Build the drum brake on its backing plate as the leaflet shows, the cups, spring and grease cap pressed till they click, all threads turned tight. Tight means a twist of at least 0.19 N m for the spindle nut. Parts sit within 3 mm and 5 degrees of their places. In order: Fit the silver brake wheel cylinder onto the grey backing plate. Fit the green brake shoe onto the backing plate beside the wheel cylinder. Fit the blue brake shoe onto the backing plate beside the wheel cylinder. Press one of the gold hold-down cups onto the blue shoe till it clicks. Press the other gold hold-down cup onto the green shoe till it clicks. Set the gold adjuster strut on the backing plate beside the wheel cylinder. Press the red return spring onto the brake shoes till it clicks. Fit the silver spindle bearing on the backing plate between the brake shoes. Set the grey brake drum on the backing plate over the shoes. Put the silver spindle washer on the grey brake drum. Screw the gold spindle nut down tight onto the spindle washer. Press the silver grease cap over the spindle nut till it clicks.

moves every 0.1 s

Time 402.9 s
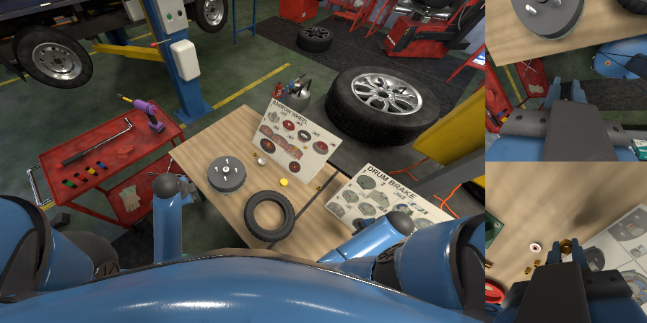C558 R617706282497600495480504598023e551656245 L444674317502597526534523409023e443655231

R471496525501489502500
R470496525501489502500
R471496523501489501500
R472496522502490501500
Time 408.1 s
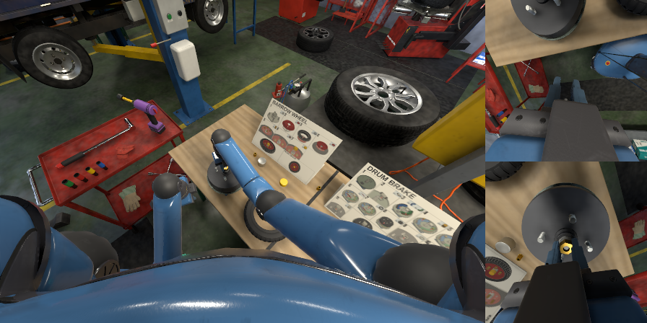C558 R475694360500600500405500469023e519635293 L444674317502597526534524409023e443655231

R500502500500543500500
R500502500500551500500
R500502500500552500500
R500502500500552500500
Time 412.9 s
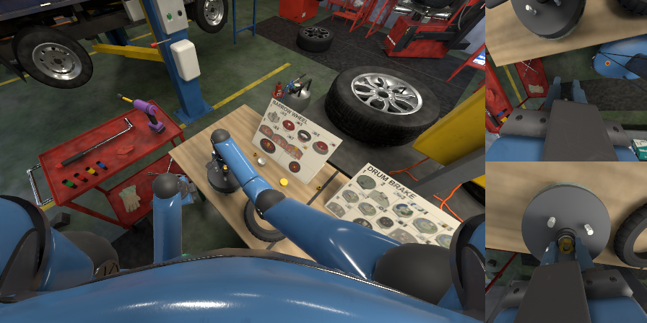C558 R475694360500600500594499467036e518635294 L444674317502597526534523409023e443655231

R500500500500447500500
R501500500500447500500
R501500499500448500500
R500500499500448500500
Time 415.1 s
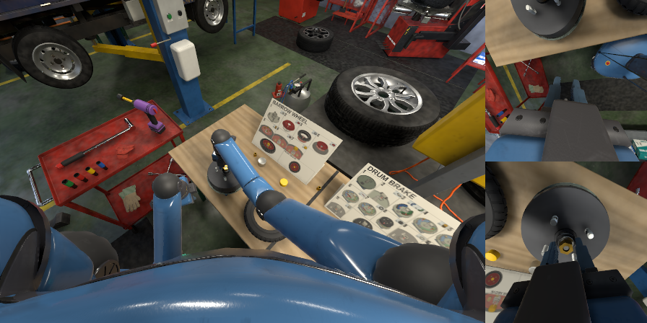C558 R475694360500600501404500528036e519635293 L444674317502597526534523409023e443655231

hold
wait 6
R499499499
hold
hold
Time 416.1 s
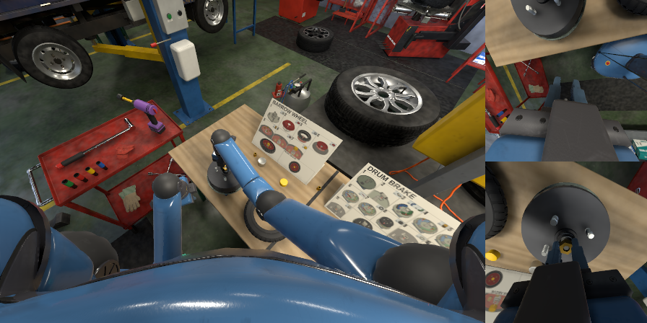C558 R475694360500600501404500528023e519635293 L444674317502597525534523409023e443655231

R499499499500522500500
R499499499500545500500
R499499499500553500500
R499499499500553500500
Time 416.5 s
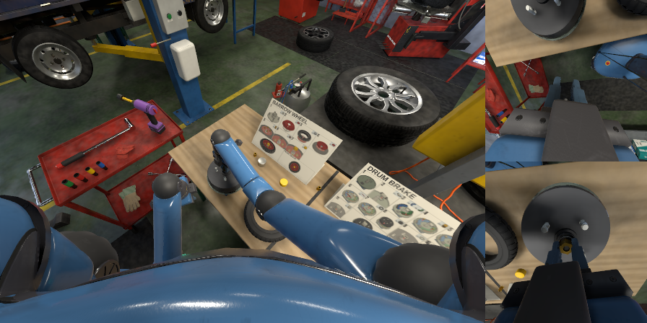C558 R475694360500600501432500573023e518635293 L444674317502597525534523409023e443655231

R499499499500553500500
R499499499500553500500
R499499499500553500500
R499499499500553500500
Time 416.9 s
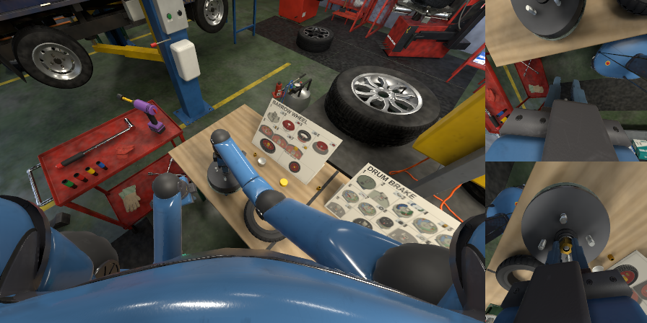C558 R475694360501600500505500600023e518635293 L444674317502597525534523409023e443655231

R499499499500553500500
R499499498500553500500
R499499498500553500500
R499500498500553500500
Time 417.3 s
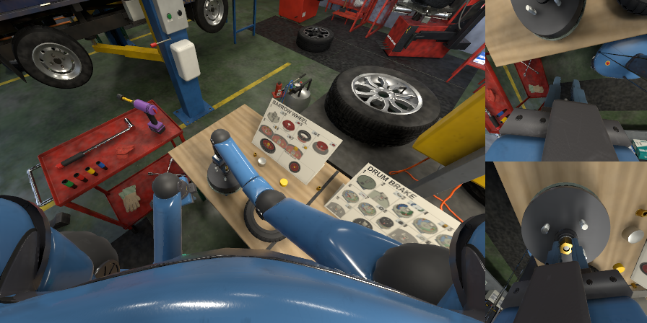C558 R475694360501600500575500566023e518635293 L444674317502597525534523409023e443655231

R499500498500553500500
R499500499500554500500
R499500499500554500500
R498500499500553500500
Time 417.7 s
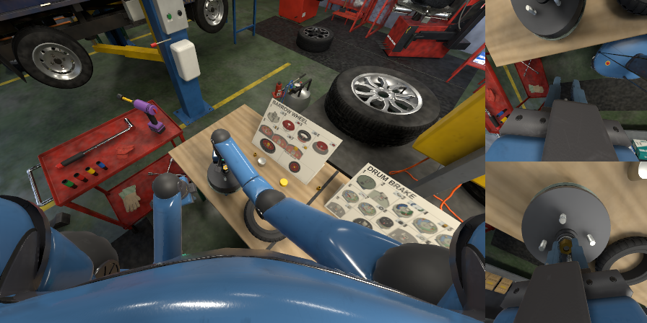C558 R475694360500600499600500491023e518635294 L444674317502597526534523409023e443655231

R498500499500553500500
R498500499500553500500
R498500499500553500500
R498500499500553500500
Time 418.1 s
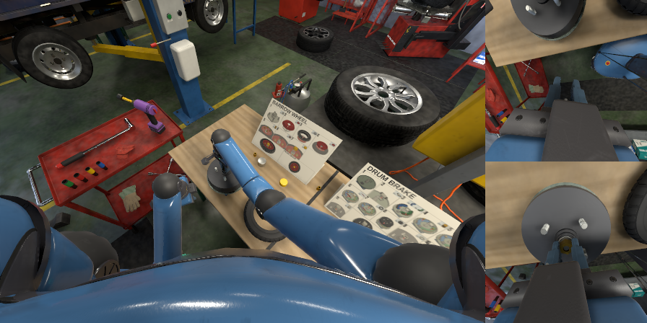C558 R475695360500600500563500422023e518635293 L444674317502597525534523409023e443655231

R498500499500553500500
R499500499500553500500
R499500499500554500500
R498500499500554500500
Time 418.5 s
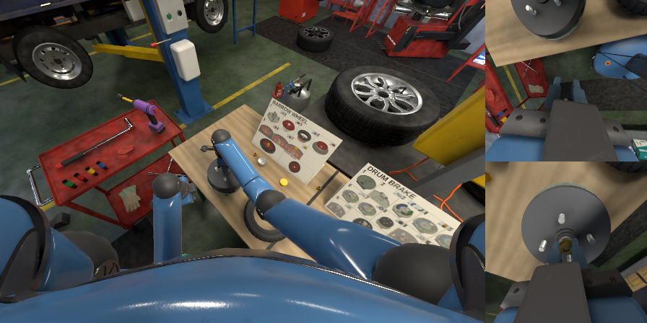C558 R475695360500600500487500401023e519635293 L444674317502597525534523409023e443655231

R498500499500553500500
R499500499500549500500
R499499499500531500500
R499499499500511500513
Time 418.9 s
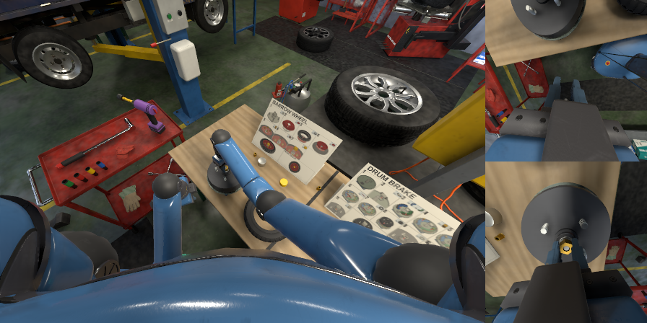C558 R475695360500600500429500430023e519635293 L444674317502597525534523409023e443655231

hold
hold
hold
R500500500500497500500
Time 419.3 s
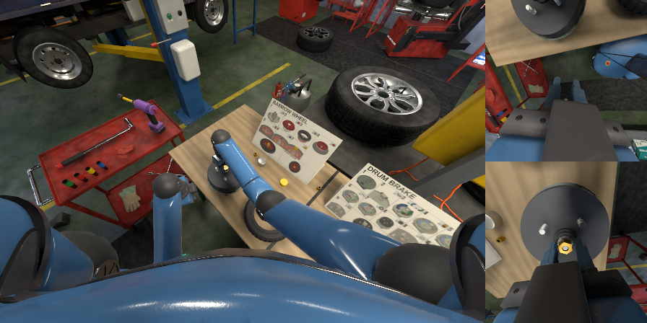C558 R475694360500600500428500431036e519635293 L444674317502597526534523409023e443655231

R500500500500478500500
R500500500500458500500
R500500500499449500500
R500500500499447500500
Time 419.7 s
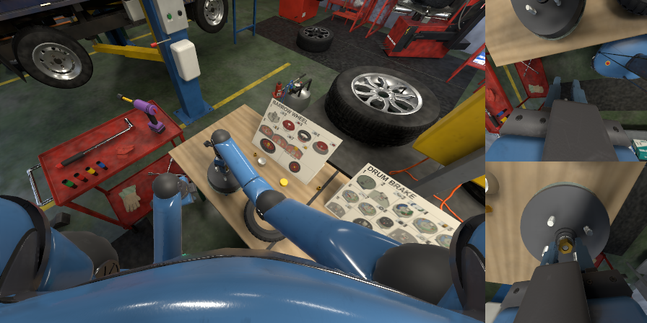C558 R474695360500600500473500404036e519635293 L444674317502597526534523409023e443655231

R500499500500447500500
R500499499500448500500
R500500499500448500500
R500500500500447500500
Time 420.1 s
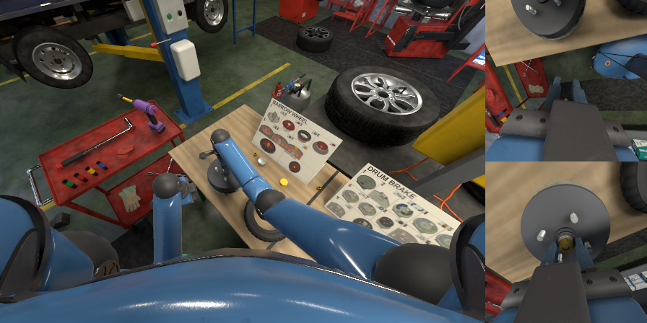C558 R475694360500600499550499414036e518635294 L444674317502597526534523409023e443655231

R500500500500447500500
R500499500500447500500
R500500500500447500500
R500500499500448500500
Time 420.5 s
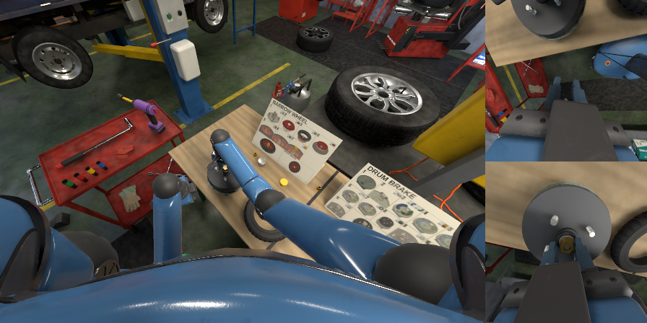C558 R474695360500600500597499477036e518635294 L444674317502597526534523409023e443655231

R501500499500448500500
R501499500500447500500
R500499500499447500500
R500500500500448500500
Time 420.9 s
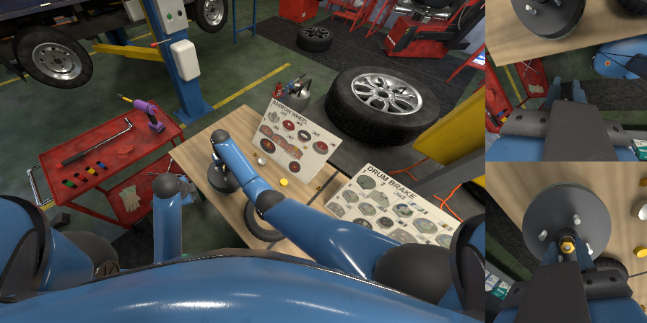C558 R475694360501600500584500554036e518635294 L444674317502597526534523409023e443655231

R500500500500448500500
R500500500500447500500
R500500500500447500500
R501500500500447500500
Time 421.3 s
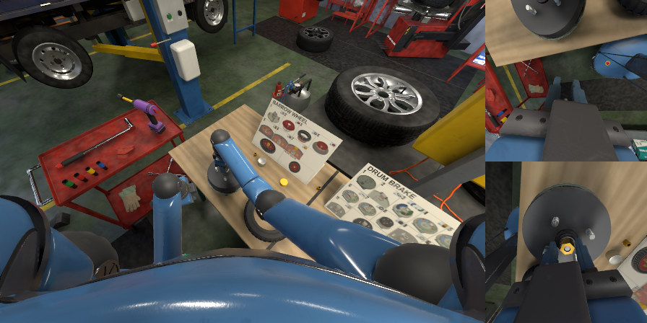C558 R475695360500600500519500598036e518635293 L444674317502597526534523409023e443655231

R501499500500448500500
R500499500500448500500
R500500500500447500500
R500500500501447500500
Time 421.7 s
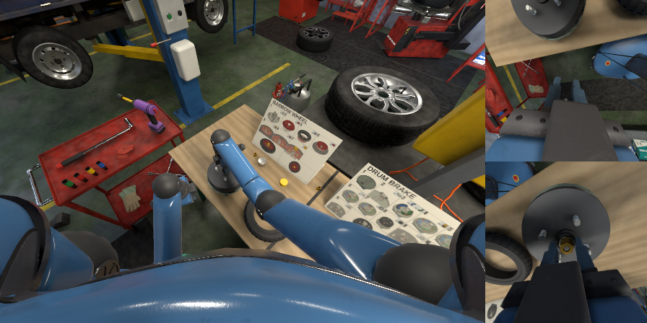C558 R475694360500600500442500582036e519635293 L444674317502597526534523409023e443655231

R500500500501448500500
R500500500500451500500
R500500500500469500500
hold
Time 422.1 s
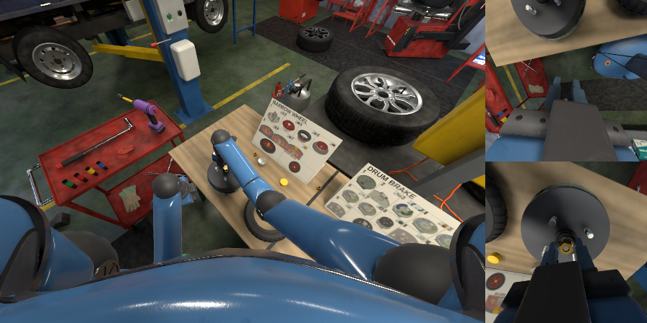C558 R475694360500600501404500529036e519635293 L444674317502597526534523409023e443655231

hold
hold
R500499500500500500464
hold
hold
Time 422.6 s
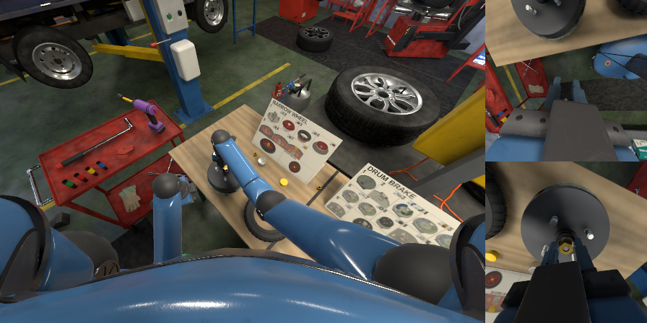C558 R475694360500600501404499528028e519635293 L444674317502597526534523409023e443655231

hold
hold
hold
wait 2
R499500500500522500500
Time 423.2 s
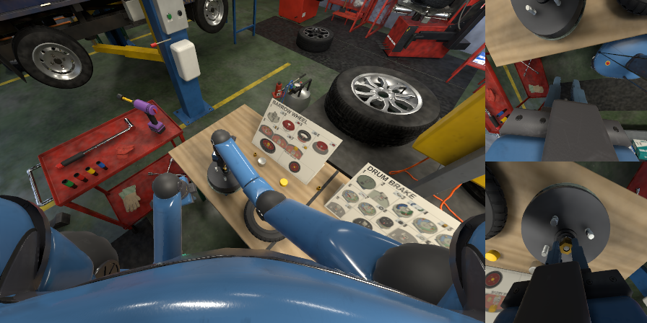C558 R475694360500600501405500532023e519635293 L444674317502597526534523409023e443655231

R499500500500545500500
R499500500500552500500
R500500499500552500500
R500500499500553500500
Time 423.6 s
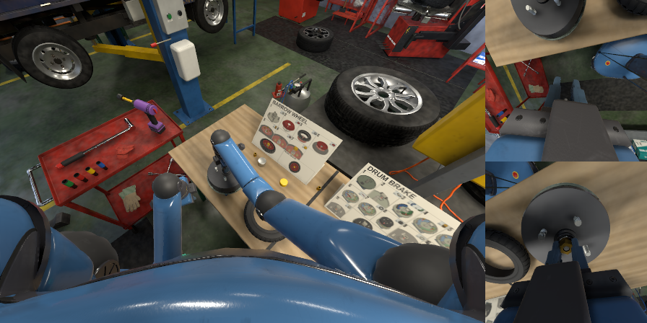C558 R475694360501600501456500590023e519635293 L444674317502597525534523409023e443655231

R500500499500553500500
R500500499500553500500
R500500499500553500500
R500500499500552500500
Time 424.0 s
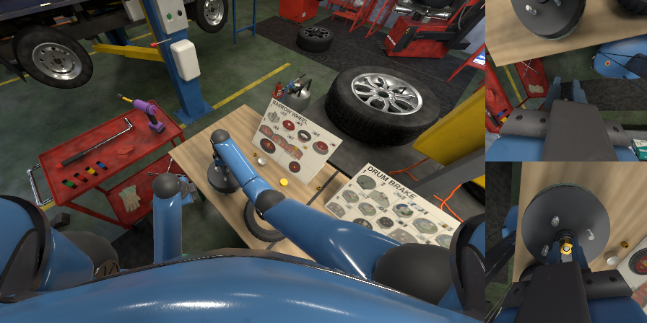C558 R475695360501600500535500594023e518635293 L444674317502597525534523409023e443655231

R499500498500552500500
R499500498500553500500
R499500498500553500500
R499500498500553500500
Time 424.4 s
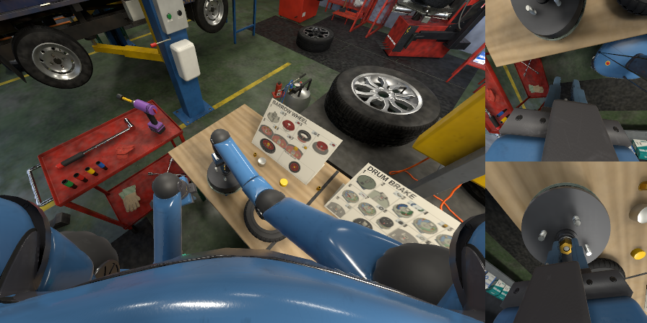C558 R475695360501600500592500540023e518634293 L444674317502597525534523409023e443655231

R499500498500552500500
R499500498500552500500
R499500498500553500500
R498500498500553500500
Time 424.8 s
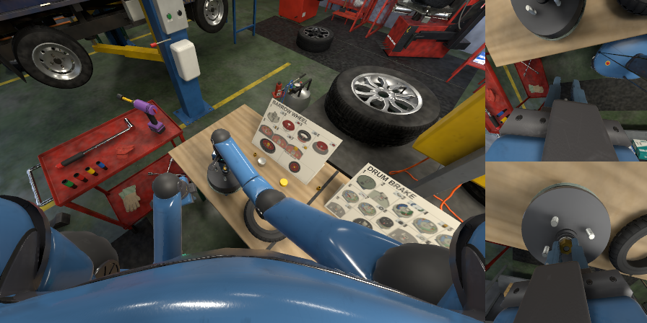C558 R475695360500600499592500461023e518635294 L444674317502597525534523409023e443655231

R498500498500553500500
R498500498500553500500
R498500498500552500500
R498500498500552500500
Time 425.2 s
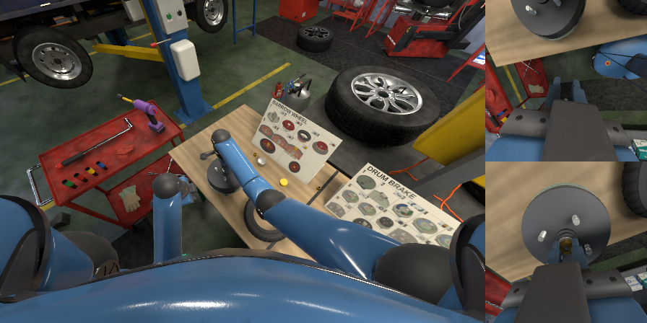C558 R475695360500600499536500407023e518635293 L444674317502597525534523409023e443655231

R498500499500553500500
R498500499500553500500
R498500499500552500500
R498500499500552500500
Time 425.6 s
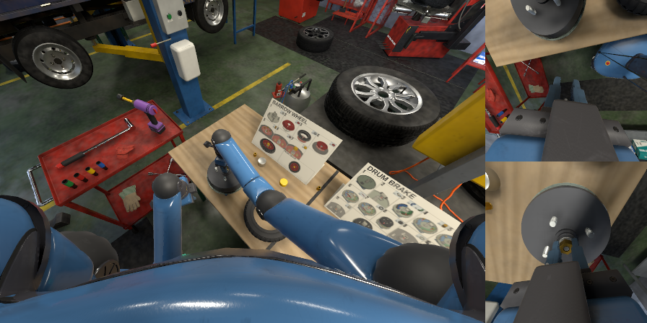C558 R475695360499600500458500409023e519635293 L444674317502597526534523409023e443655231

R498500499500549500500
R498500499500531500500
R498500500500511500513
hold
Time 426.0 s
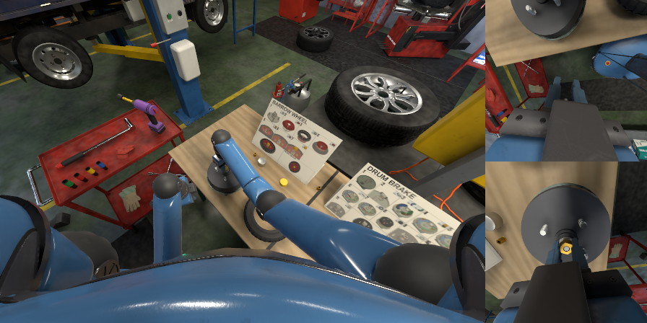C558 R475695360499600500427500431023e519635293 L444674317502597526534524409023e443655231

hold
hold
hold
hold
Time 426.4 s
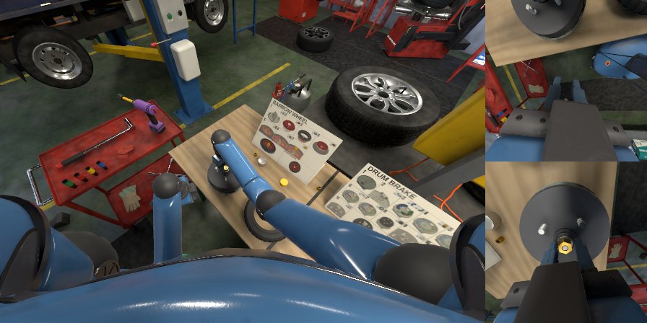C558 R475695360499600500427500431036e519635293 L444674317502597525534523409023e443655231

R501499499500496500500
R501499499500477500500
R500500500500458500500
R500500500500449500500
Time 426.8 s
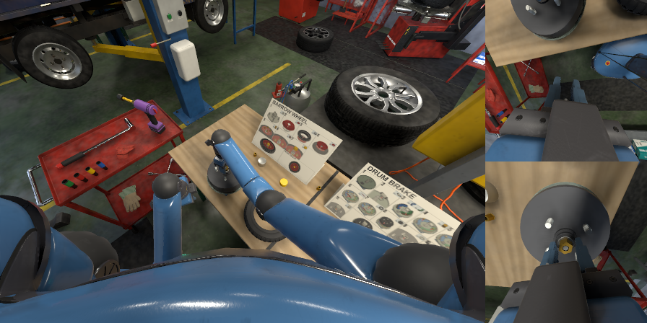C558 R474695360499600500463500407036e518635293 L444674317502597526534523409023e443655231

R500500500500448500500
R500500500500448500500
R500500500500447500500
R500499499500447500500
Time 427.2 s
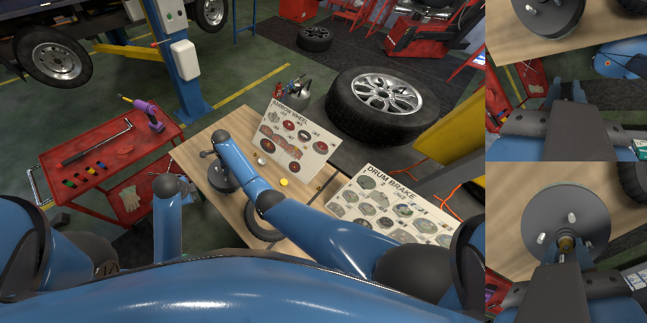C558 R475695360500600500542500409036e519635293 L444674317502597526534523409023e443655231

R500499499500447500500
R500500500500447500500
R500500500500448500500
R500500500500448500500
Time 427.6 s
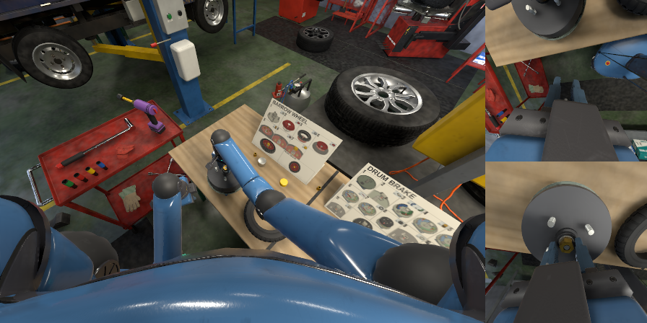C558 R475695360500600500594500467036e518635293 L444674317502597526534523409023e443655231

R500500500500447500500
R500500500500447500500
R500499499500447500500
R501499499500448499500
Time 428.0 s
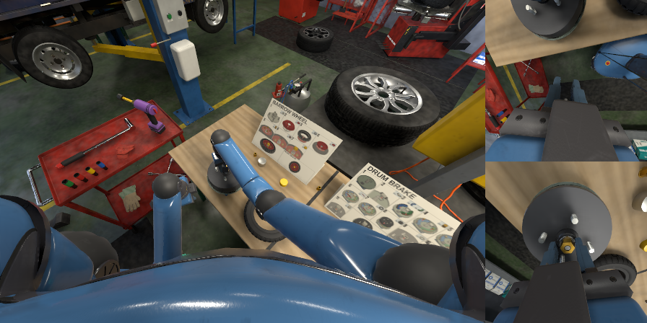C558 R475695360500600500589500545036e518635293 L444674317502597526534523409023e443655231

R501500500500448499500
R500500500500447500500
R500500500500447500500
R500500500500447500500
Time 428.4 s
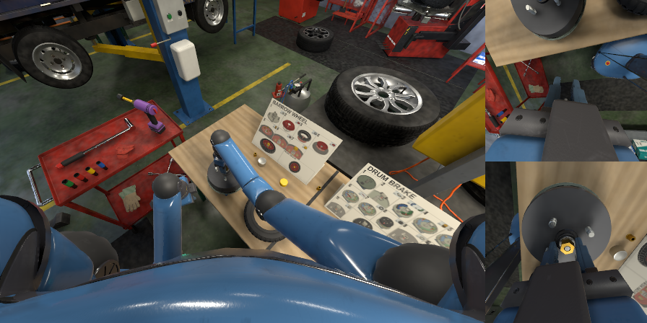C558 R475695360501600500529499596036e518635293 L444674317502597526534523409023e443655231

R500500500500448500500
R500499500500448500500
R500499500500447500500
R500500500500447500500
